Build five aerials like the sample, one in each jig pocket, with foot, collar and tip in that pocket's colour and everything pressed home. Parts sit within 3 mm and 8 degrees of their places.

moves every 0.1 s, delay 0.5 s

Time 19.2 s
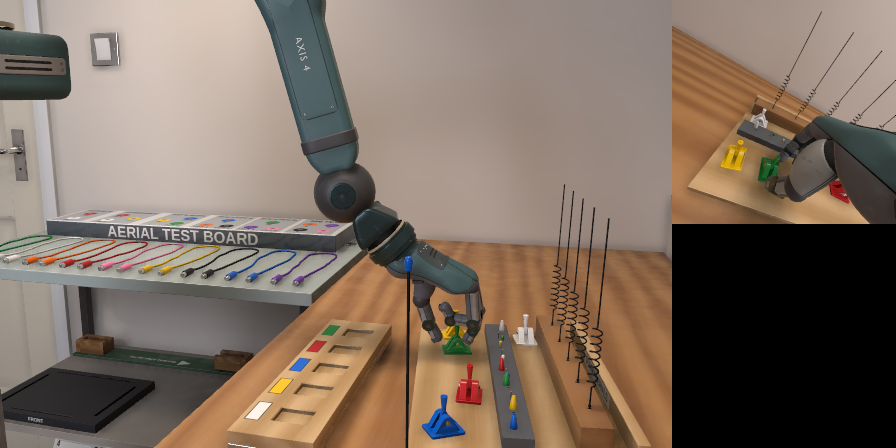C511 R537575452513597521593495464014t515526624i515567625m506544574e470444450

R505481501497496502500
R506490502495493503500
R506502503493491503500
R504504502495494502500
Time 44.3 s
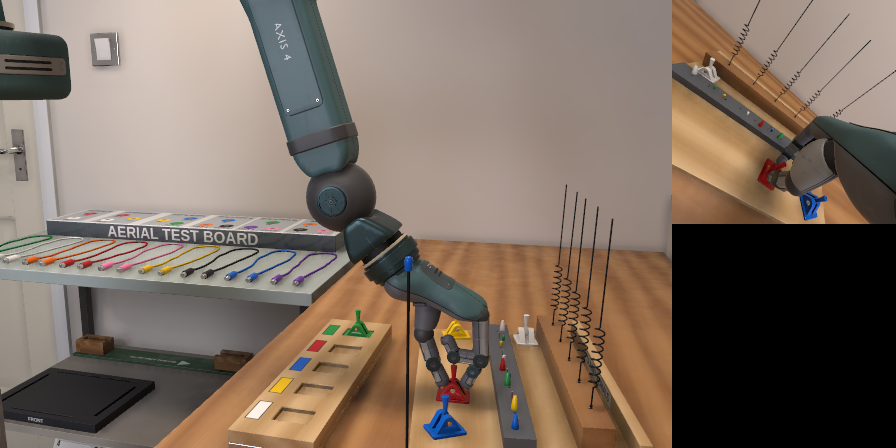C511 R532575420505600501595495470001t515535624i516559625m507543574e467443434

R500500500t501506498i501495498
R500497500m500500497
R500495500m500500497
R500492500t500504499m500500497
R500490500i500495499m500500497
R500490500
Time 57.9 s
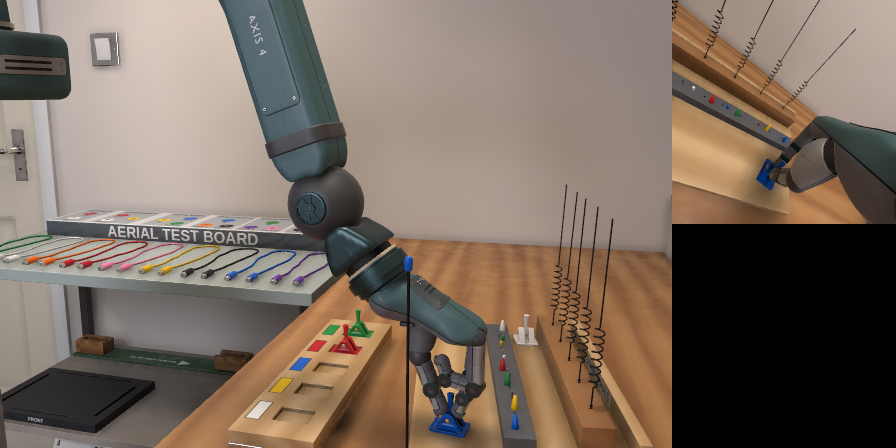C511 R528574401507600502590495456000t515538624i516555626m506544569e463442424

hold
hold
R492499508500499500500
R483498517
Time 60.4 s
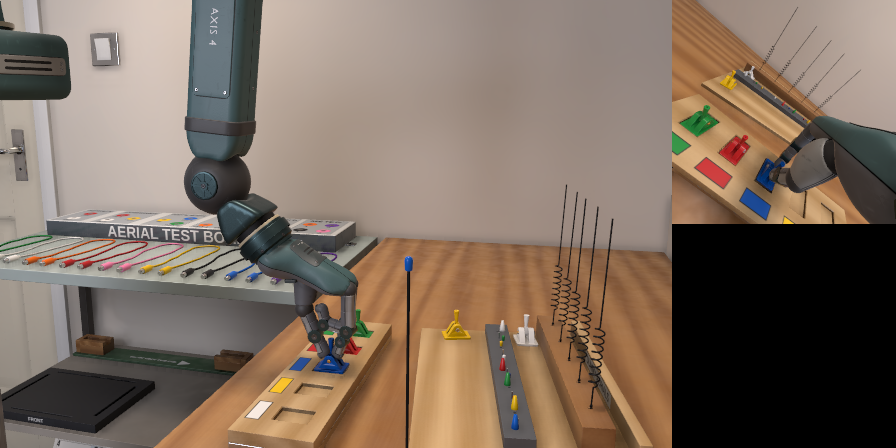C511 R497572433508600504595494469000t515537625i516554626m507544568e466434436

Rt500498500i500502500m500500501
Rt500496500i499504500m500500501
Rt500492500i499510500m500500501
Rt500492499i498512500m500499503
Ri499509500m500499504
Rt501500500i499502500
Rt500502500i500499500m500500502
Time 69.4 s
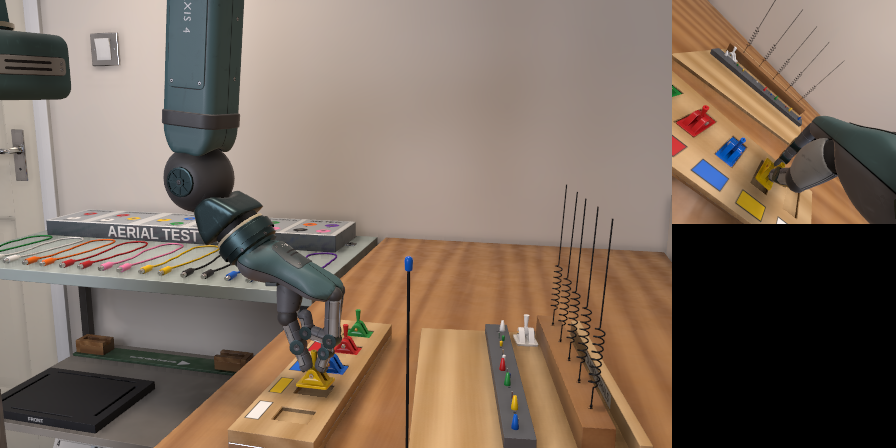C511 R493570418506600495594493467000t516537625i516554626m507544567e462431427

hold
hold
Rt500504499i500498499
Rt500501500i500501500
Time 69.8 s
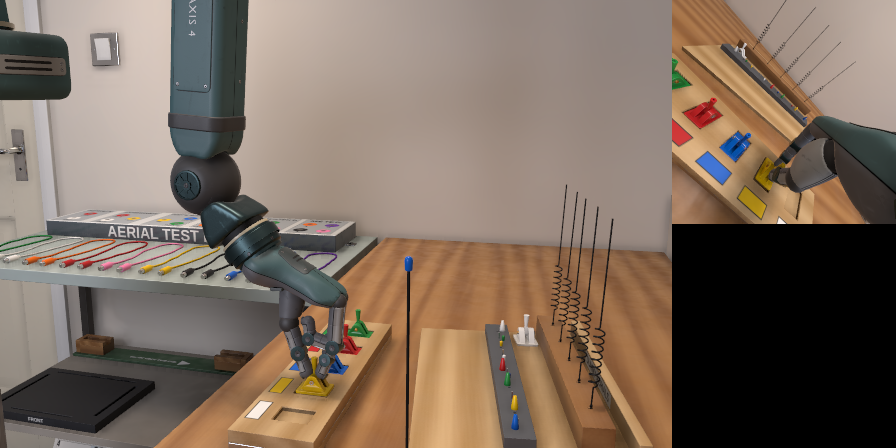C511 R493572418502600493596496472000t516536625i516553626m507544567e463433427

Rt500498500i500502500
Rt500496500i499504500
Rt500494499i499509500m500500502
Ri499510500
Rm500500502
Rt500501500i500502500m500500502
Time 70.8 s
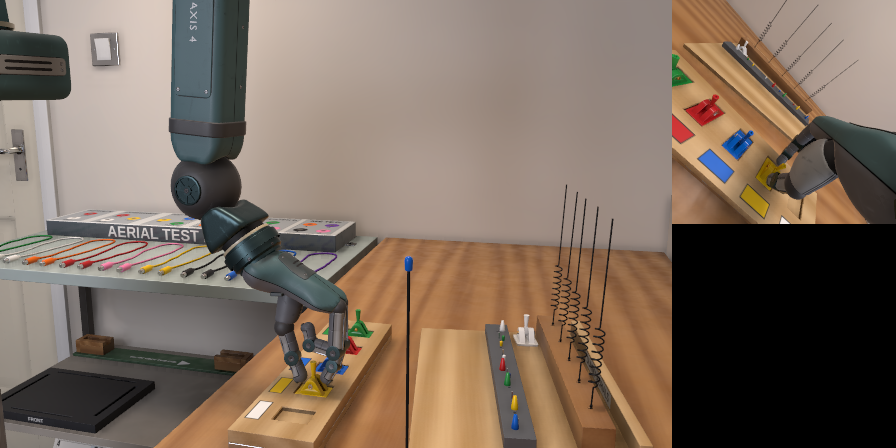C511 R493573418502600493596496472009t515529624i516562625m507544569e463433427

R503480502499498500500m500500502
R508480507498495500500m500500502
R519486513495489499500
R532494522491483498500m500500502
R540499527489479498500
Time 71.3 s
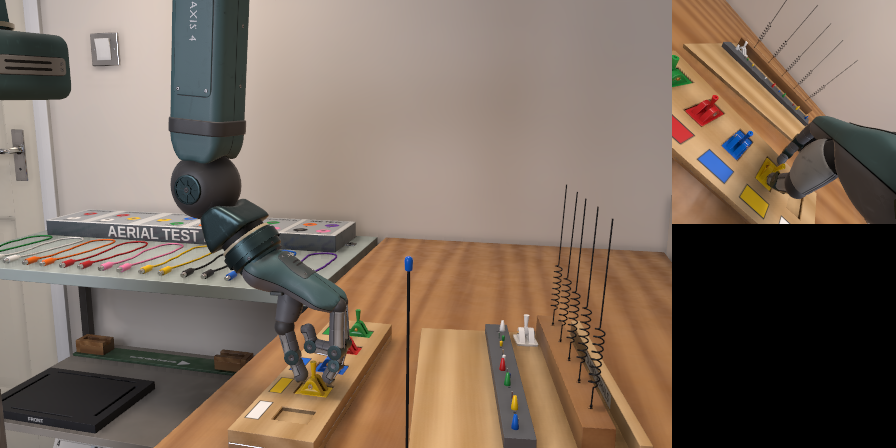C511 R493572418502600493596496472007t515531624i516562625m506544571e462431427

R542501529488478497500
R541502530487479496500
R541501530487480496500
R542502530487481496500
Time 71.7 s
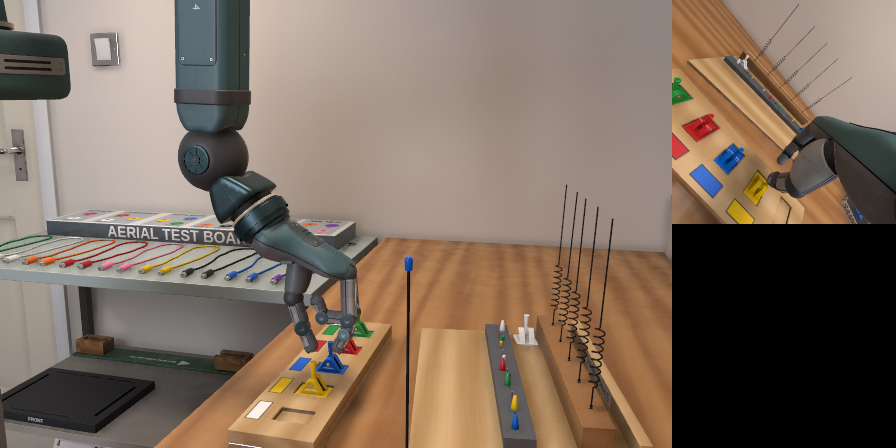C511 R501564423505599485599493488006t515532624i516562625m506544574e463426433

R542502530487481495500
R541502530487482494500
R540501530487483494500
R541501529487484494500
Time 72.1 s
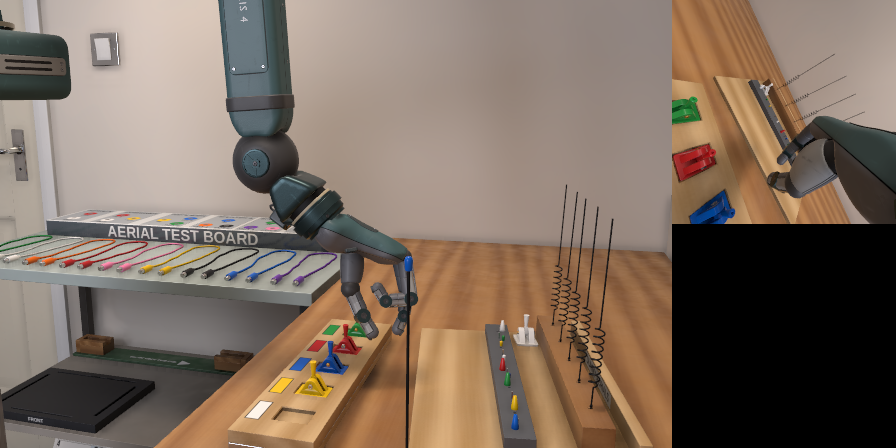C511 R520565435517594470597490522006t515532624i516562625m506544575e467431444

R541502529487484494500
R540503529487485494500
R539502528487486493500
R531506523490489494500
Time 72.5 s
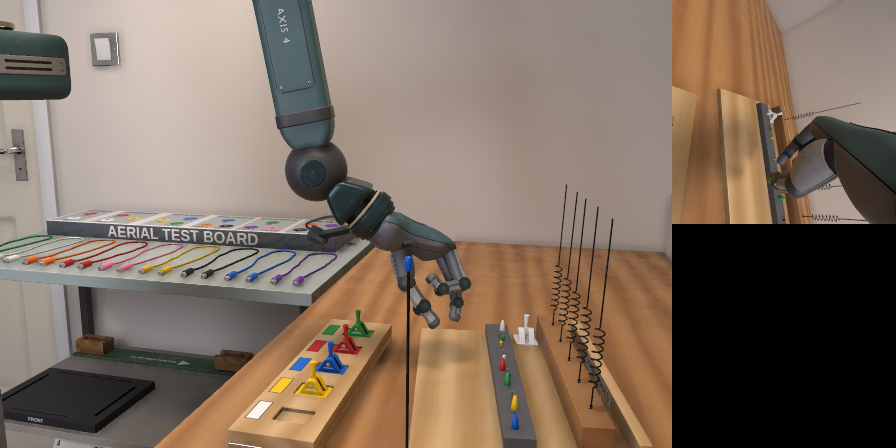C511 R537565445531586460588490546006t515532624i516562625m506544575e469438453

R519512515494493496500
R509512508497497498500
R503506504
hold
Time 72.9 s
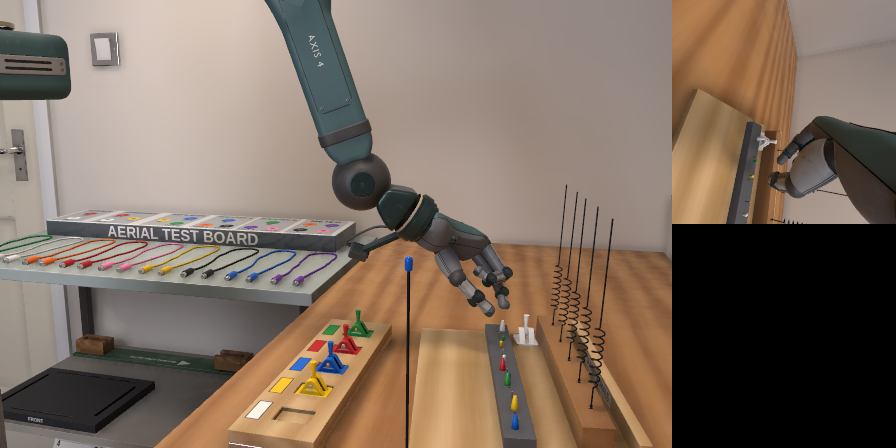C511 R557566458551572452572495569006t515532624i516562625m506544575e470449460

R499500500500500500500
hold
R500502500t500505500i500497500
R500506501
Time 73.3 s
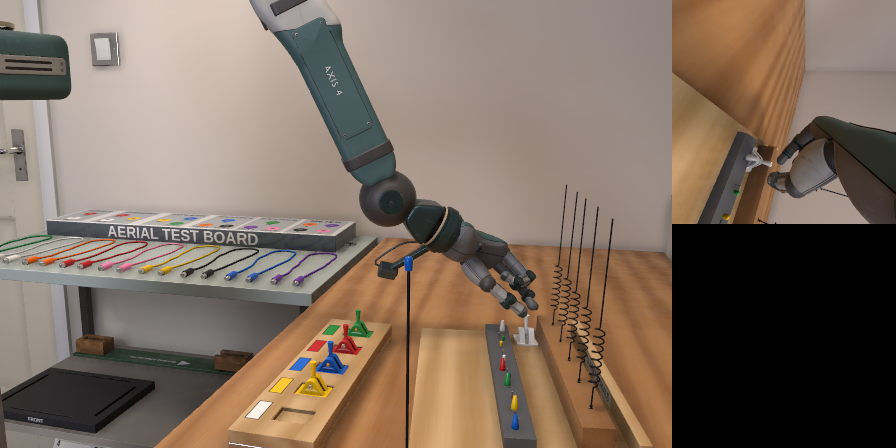C511 R563570462556567451568497574006t515532624i516562625m506544575e470457462

R500509502i500496500
R500509501t500504500i500496500
R500505500t500504500
R499503500t500504500i501496500
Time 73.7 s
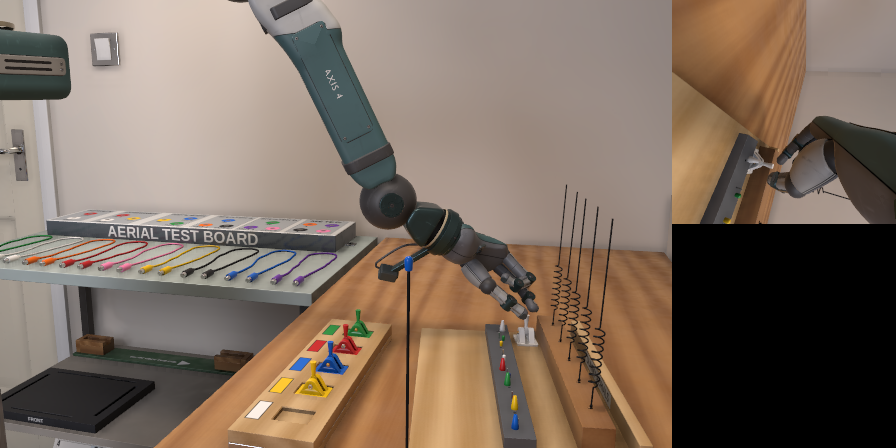C511 R563570462556567451567497574006t515532624i516562625m506544575e470457462

Ri500501500
R500501500t500503499i500496499m500500499
Rt501504498i501495498m500500497
Rt501505498i501493498
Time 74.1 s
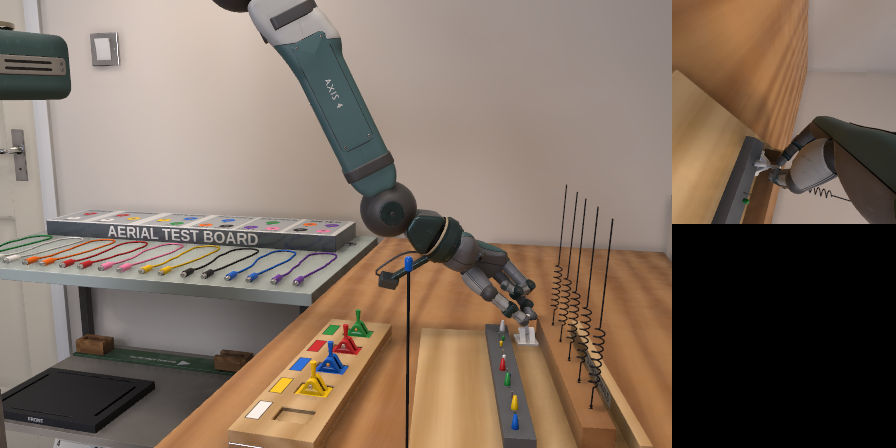C511 R563573463556567451567497574000t515538624i516558625m506544575e470461462

Rm500500497
Rm500500497
R500499500m500500497
R500497500
R500494500m500500497
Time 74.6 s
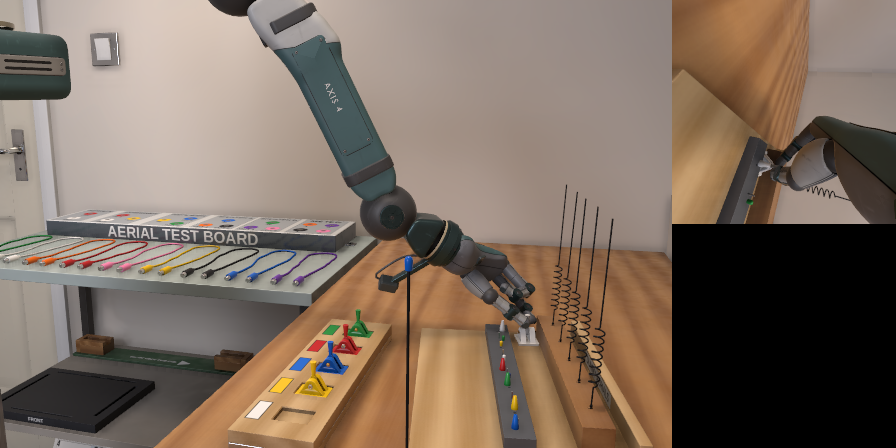C511 R563574463556567451567497574000t515540624i516556625m506544572e470461462

R500492500
R500489500t501504499i501497499
R500486500
R500486500m500500501
R500486500
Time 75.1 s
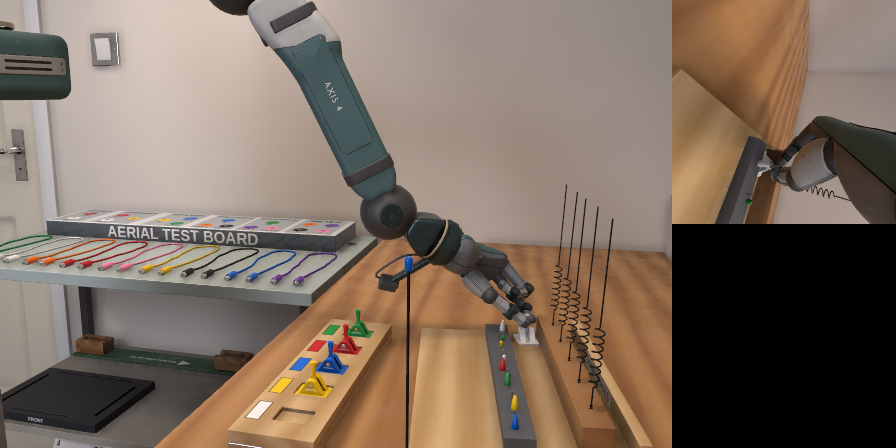C511 R563572463556567451567497574000t515539624i516556625m506544568e470460462

R500488500
R500491500
R500496500
hold
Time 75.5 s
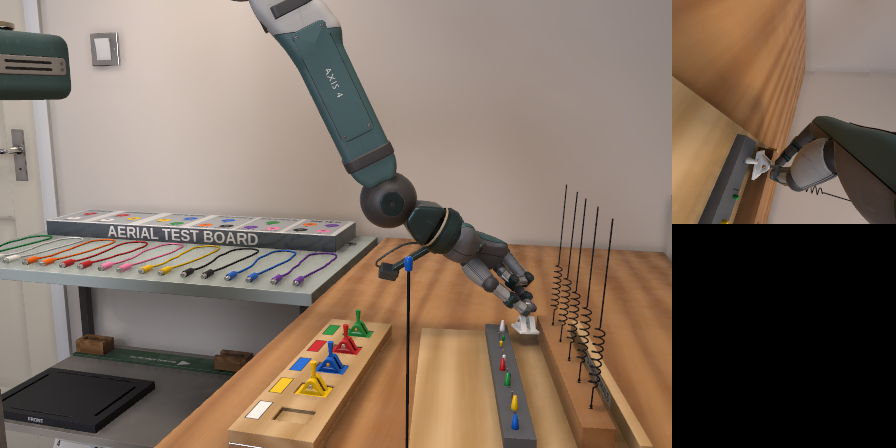C511 R563568463556567451567497574000t515539624i517556625m506544567e470454462

hold
R488500501501501501500
R476500502503501501500
R466499503504502502500
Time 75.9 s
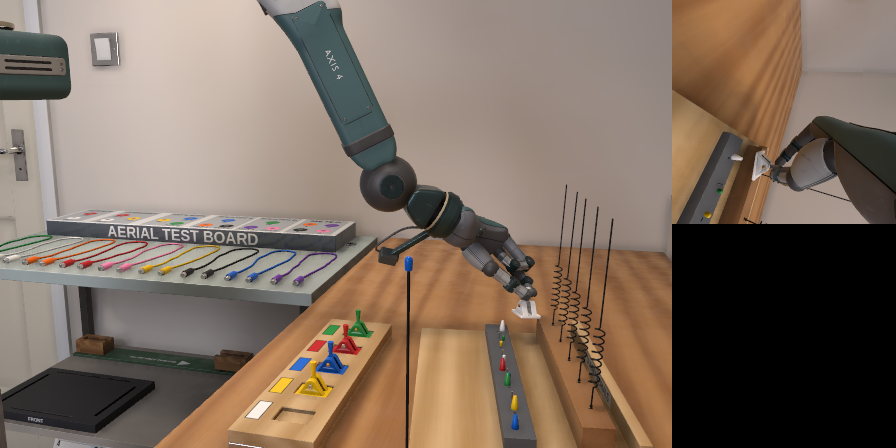C511 R563563463556567451567497574000t515539624i517556625m506544568e470451462

R460500503505503503500
R459503502505503503500
R462507502504502502500
R475516501503501502500
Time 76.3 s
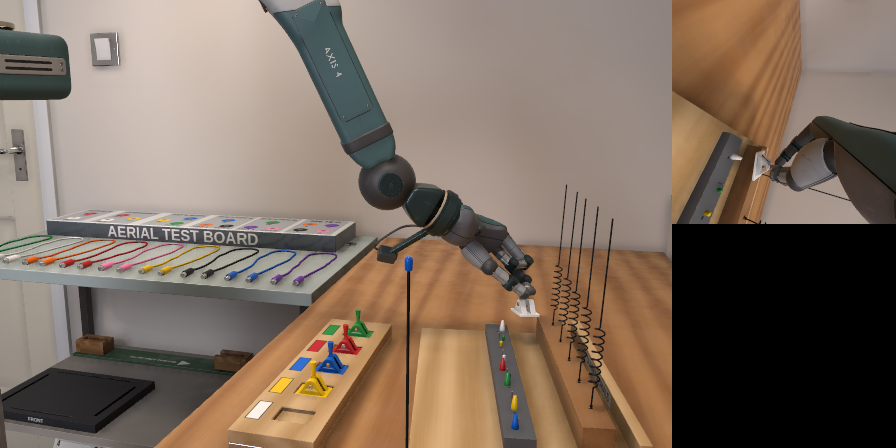C511 R558563464555568452568496573000t515539624i517556625m506544568e470448463

R489523500
R498521500
R500514500
R500507500
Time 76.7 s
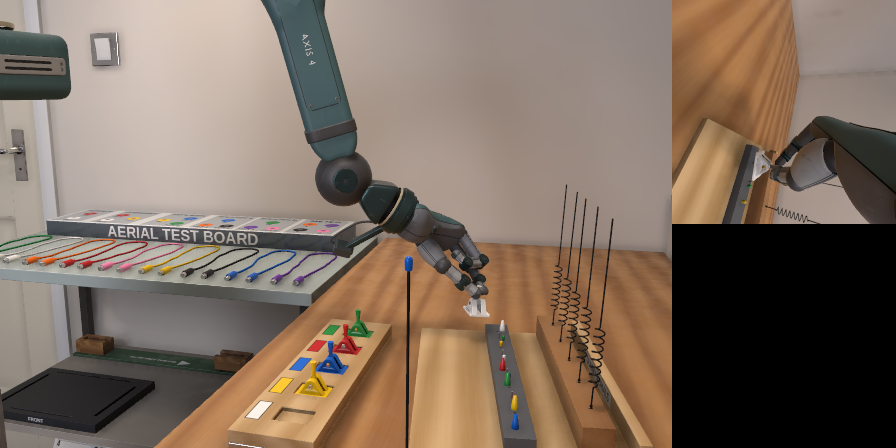C511 R541565465551574456571493570000t515539624i517556625m506544568e469441464

hold
hold
hold
Rt501502500i500498500
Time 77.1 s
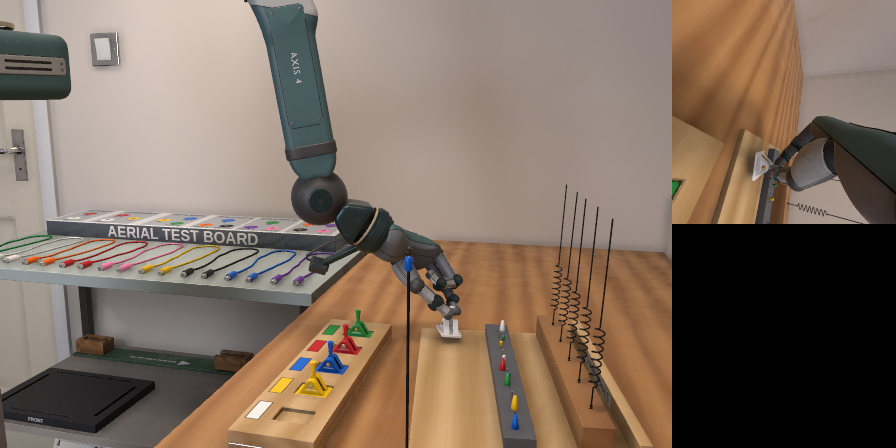C511 R538572465550575456571493570000t515539624i517556625m506544568e470448464

Rt501500500i500501500
Rt500498500i500502500
Rt500496500i500504500
Rt500488500i499511500m500500502
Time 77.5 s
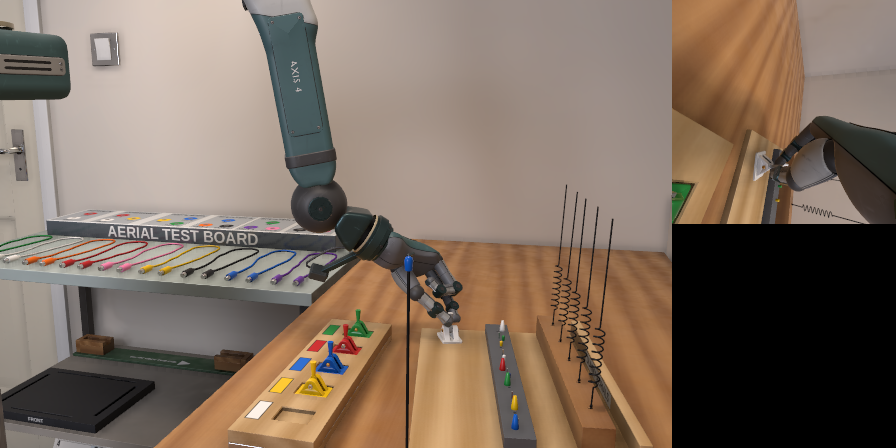C511 R538573465550575456571493570000t515539624i517556625m506544568e470448464

Rt500486500i499511500
Rm500500502
Rt500495500i499504500m500500502
Rm500500502
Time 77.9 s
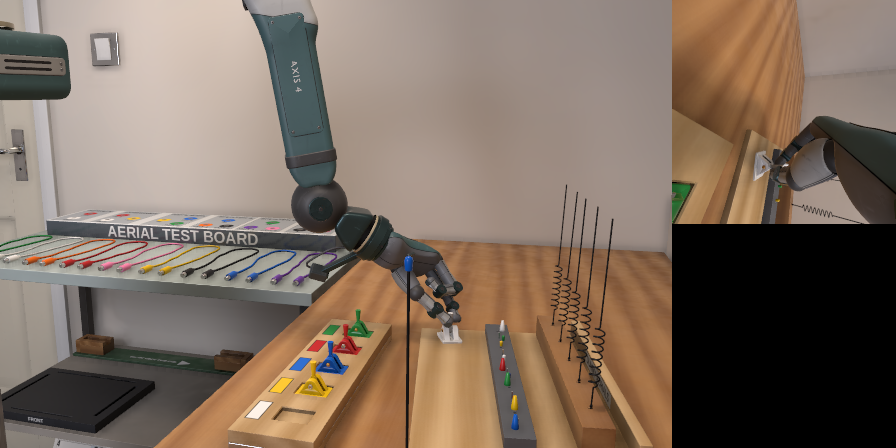C511 R538574465550575456571493570000t515538624i517558625m506544568e470448464

Rm500500502
Rm500500502
hold
R500495500501501500500m500500502
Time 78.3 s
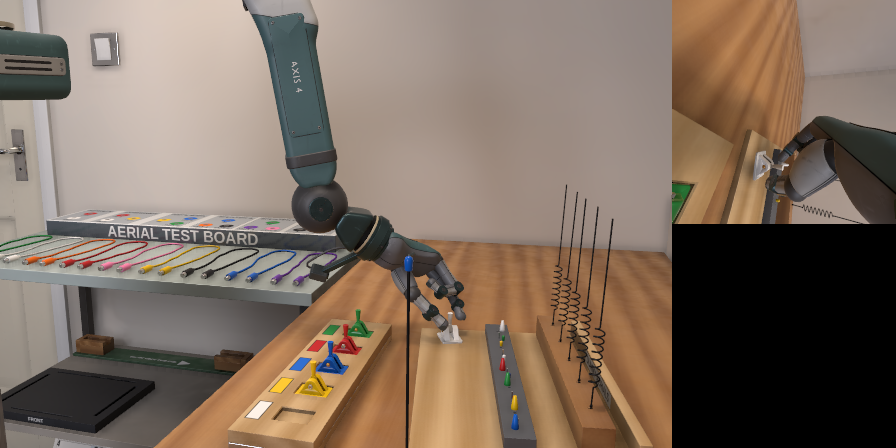C511 R538574465550575456571493570017t515525624i516569625m507544570e470448464

R500485500502501501500
R501482500507505503500m500499501
R502486499514511506500
R502491498519516509500
R503493498521518510500
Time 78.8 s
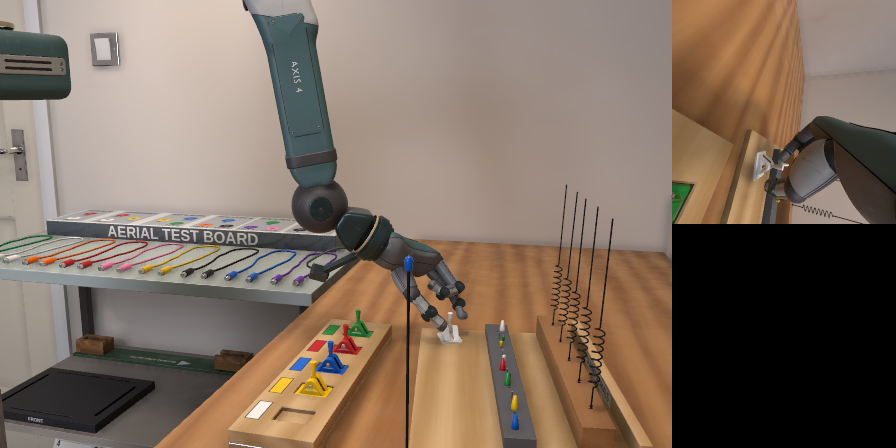C511 R538573465550575456572493570018t515524625i515570625m507544573e470448464

R503495498520519510500
R502499498519519510500
R503502498519520509500
R503503497518521509500
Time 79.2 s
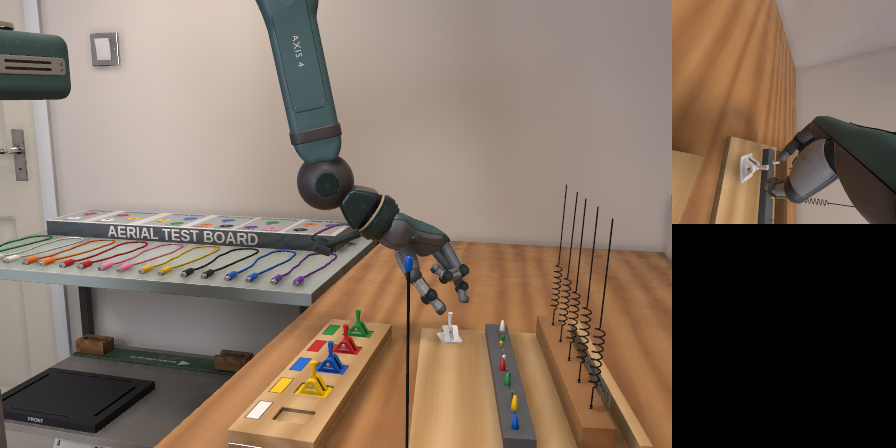C511 R538567465537586465582488556018t515524625i515570625m507543574e469440463

R502504496517520508500
R501504497515518507500
R501503498510513505500
R500501499505506503500
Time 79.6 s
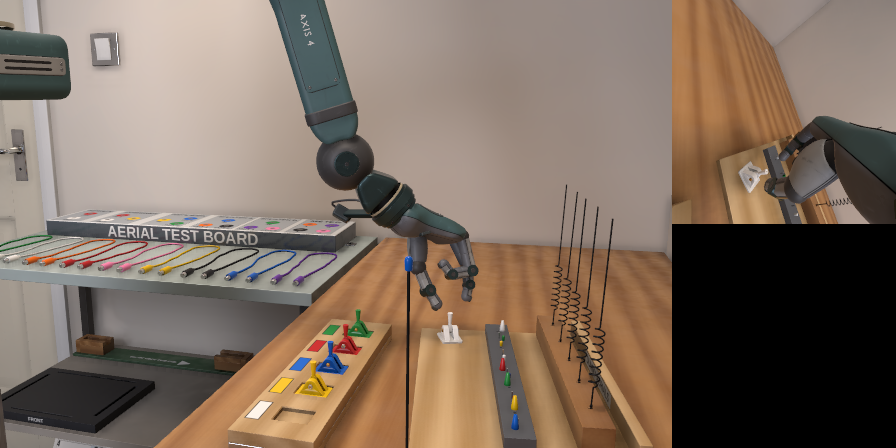C511 R538567465516598485596488526018t515524625i515570625m507543574e469437460

hold
hold
hold
R500505501496495499500
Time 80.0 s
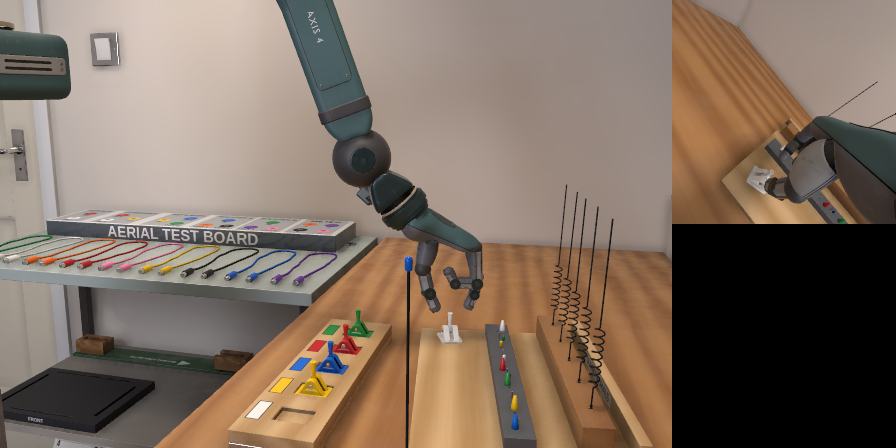C511 R539569465503600504600497497018t515524625i515570625m507543574e469438459

R500510502493491499500
R499513502494492500500
R499515501497495500500
R500515500
R500513500
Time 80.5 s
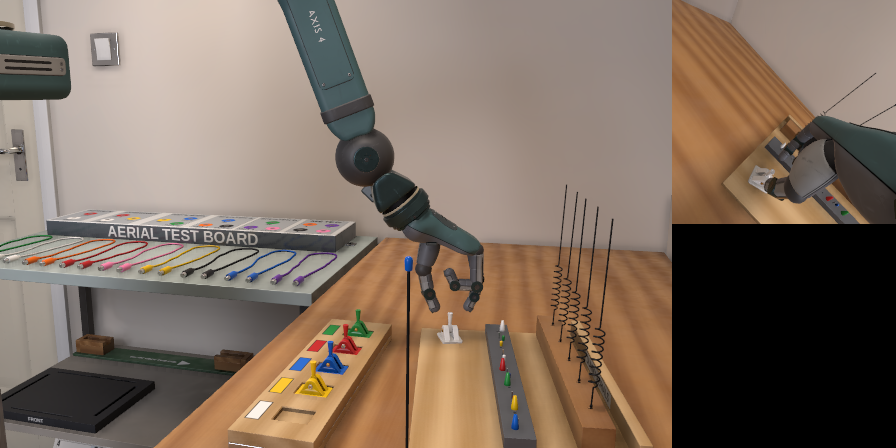C511 R539569465503600504600497497018t515524625i515570625m507543574e469439459

R500508500500500500500
hold
hold
hold
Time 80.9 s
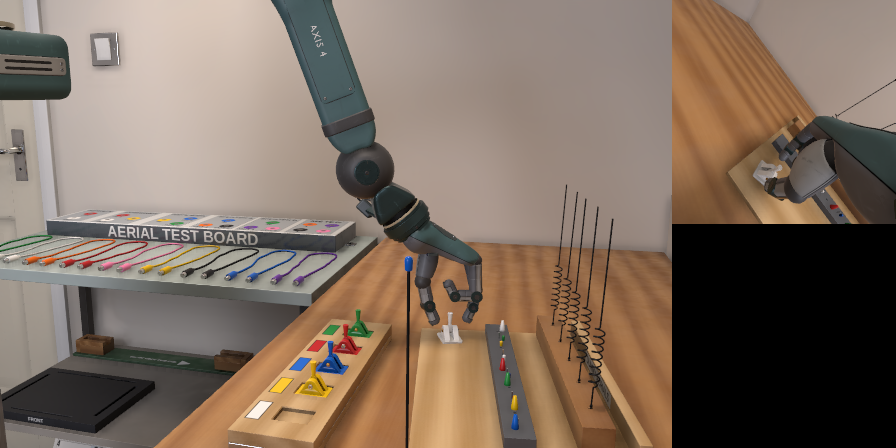C511 R538575465503600497600497508018t515524625i515570625m507543574e470444459

Rt500506500i500490500
hold
Rt500506500i500494500
Rt500505500i501497500
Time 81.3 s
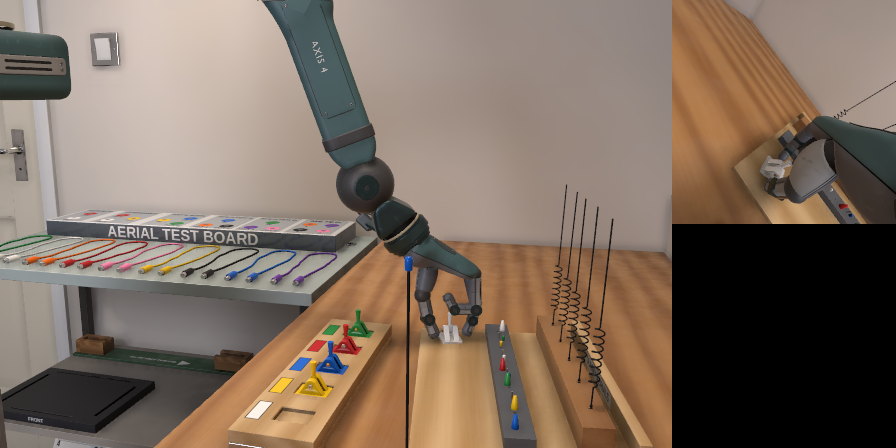C511 R538578465503600497600497508018t515524625i515570625m507543574e470446459

Rt500502499i501496499
Rm500500498
hold
Ri500497499m500500497
hold
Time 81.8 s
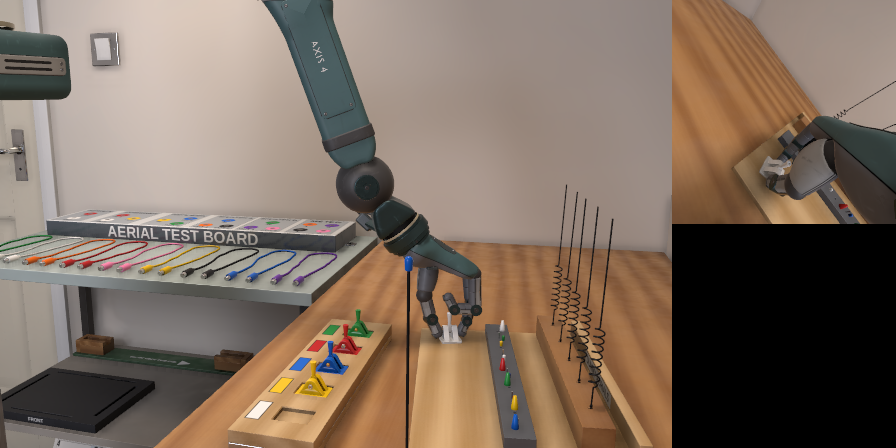C511 R538578465503600497600497508009t515529625i515562626m507543574e470446459

Rt501503499
R500500500503503500500
R500500499508510500500
R500500497512516499500
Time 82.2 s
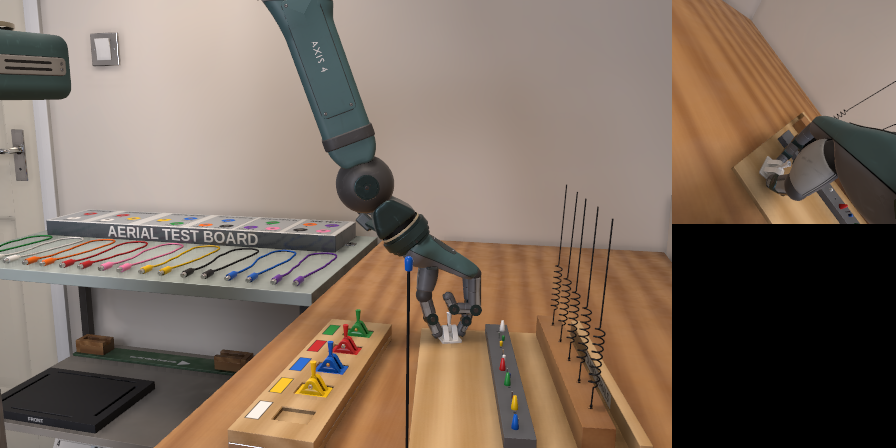C511 R538578465503600497600497508008t515528624i516561625m507543572e470446459

R499500497514518499500
R498500497515519498500
R498501497516520496500
R498501497516519495500
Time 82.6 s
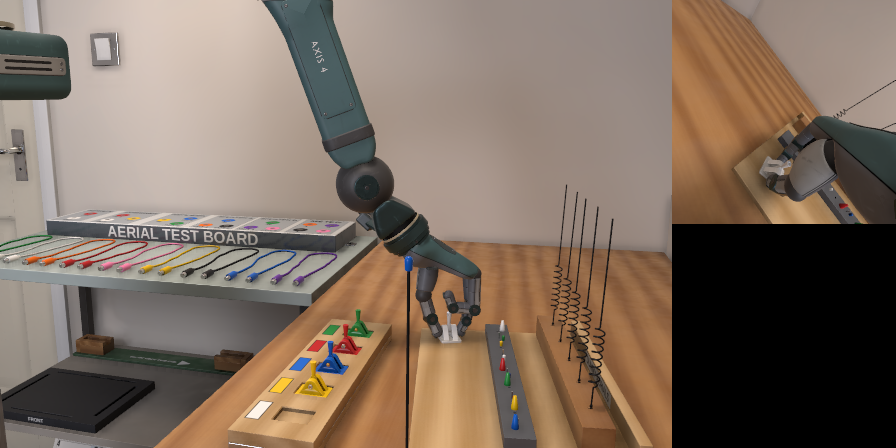C511 R538578465503600500600497504008t516529624i516560625m507543571e470446459

R498501497516518494500
R498502497516517492500
R497502498517517491500
R496502498516515490500
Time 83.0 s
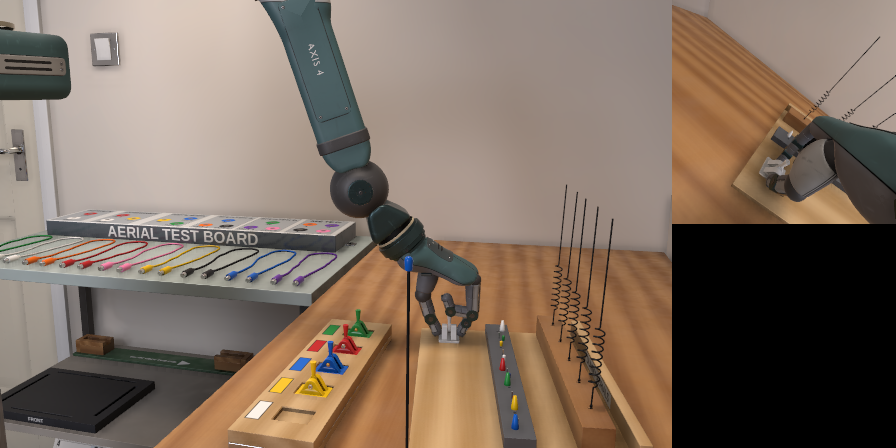C511 R538577465509598520597496475008t516529624i516561625m507543571e470447457

R497502498514512490500
R498502499510508492500
hold
hold
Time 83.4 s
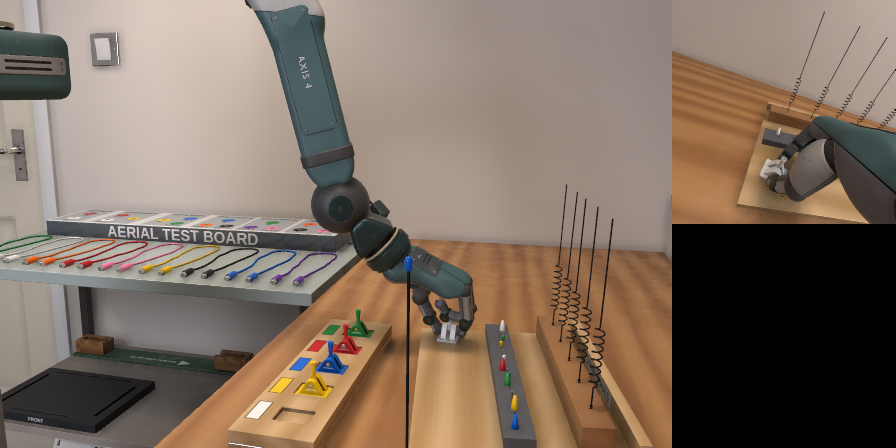C511 R538578464526589538586497449008t516529624i516561625m507543571e470451456

R500500500500500500500
hold
Rt500501500i500499500
Rt500501500i500499500
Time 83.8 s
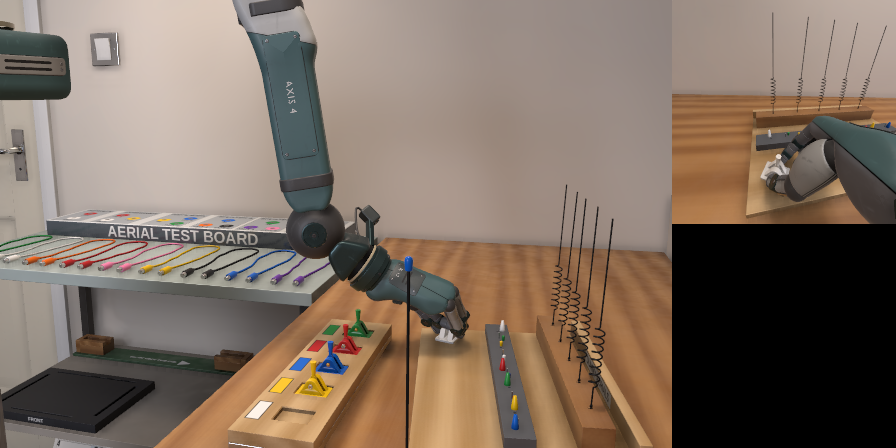C511 R538578464543576548576497435008t516529624i516561625m507543571e470455456

Rt500498500i500502500
Rt500496500i500504500
Rt500493500i500509500m500500501
Rt500496500m500500502
Rt500499500
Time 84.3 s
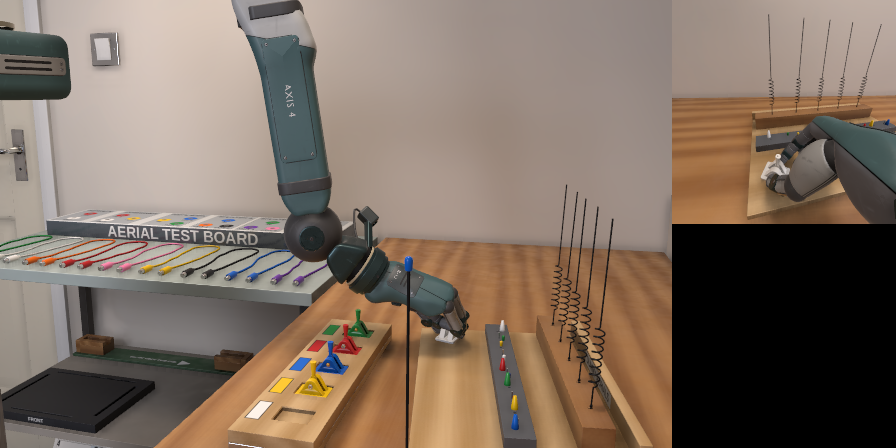C511 R538578464544576548576497435009t516528624i515561626m507543571e470455456

Rm499500502
R500498500496497503500
R502493501489491508500
R503492502484486511500
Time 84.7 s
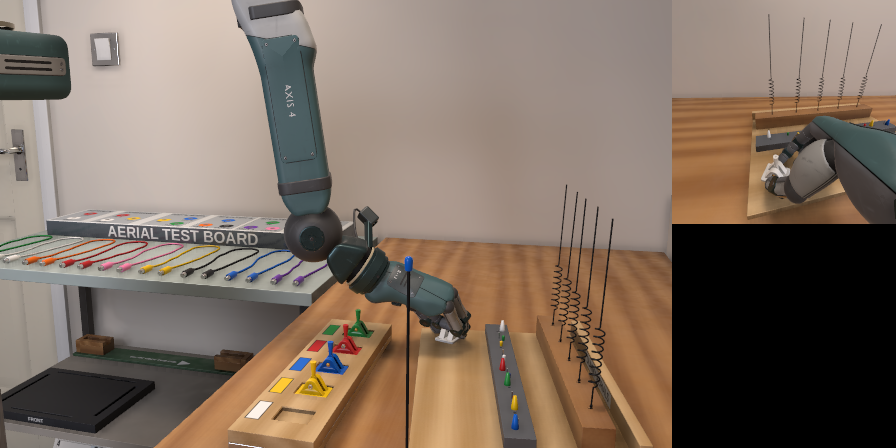C511 R538578464543576548576497435017t515523624i516567626m507543571e470455456

R503495502482483512500
R503497503481480510500
R503497503481478508500
R503498503481478507500
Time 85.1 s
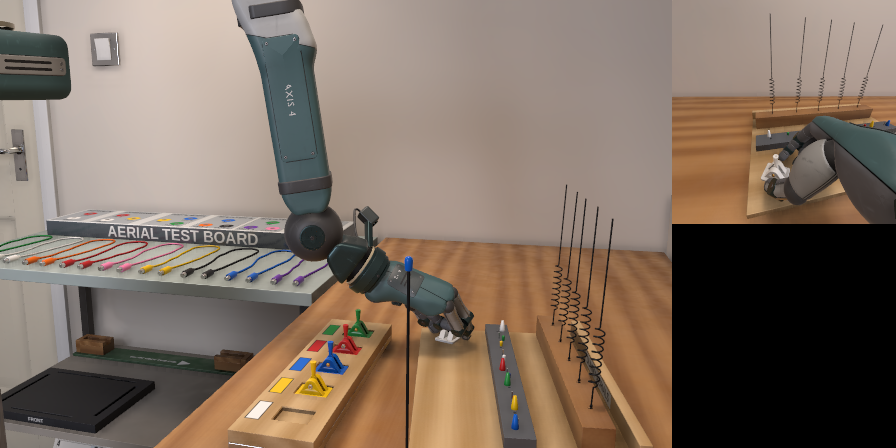C511 R538577464536582544580496440018t515523624i516570626m506543574e470452456

R502499503481477505500
R501499504482477503500
R500500504482477501500
R500500504482476499500m500500501
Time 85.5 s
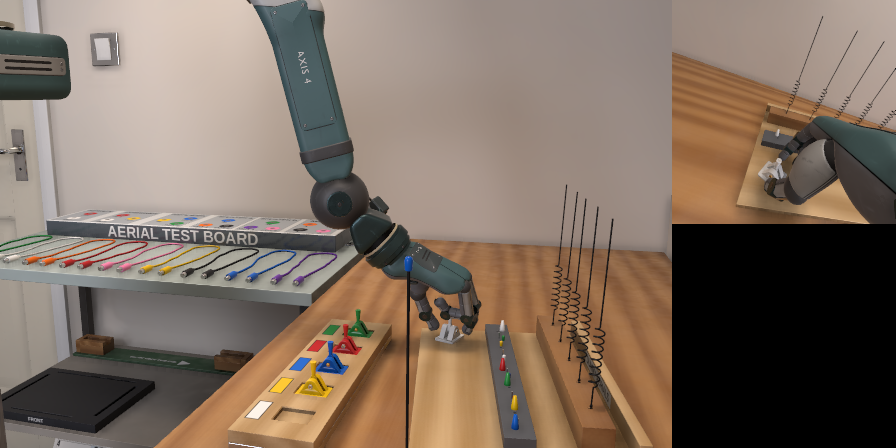C511 R538576464515595528593496463018t515523624i516570626m506543574e470446457

R499500504482476498500
R499500504482477496500
R498501503482477494500
R497501503482478492500
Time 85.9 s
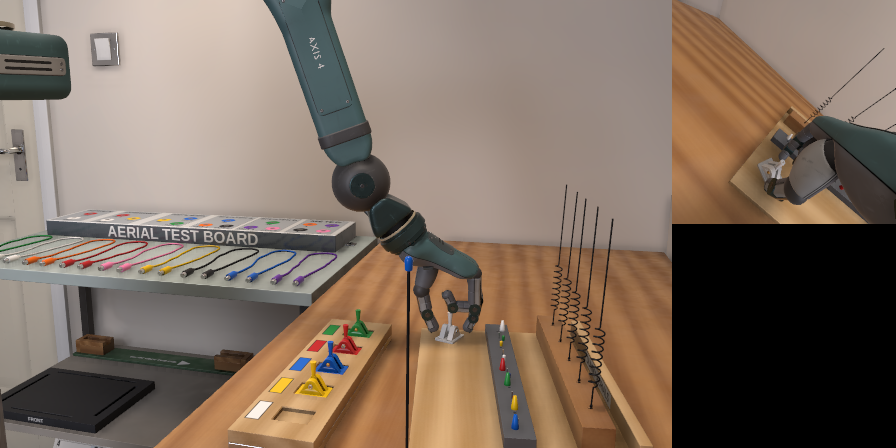C511 R538576465504600504600497498018t515524624i516570626m506543574e470445459

R497502503482479490500
R497502503482481489500
R496502502484483489500
R497501501488489491500
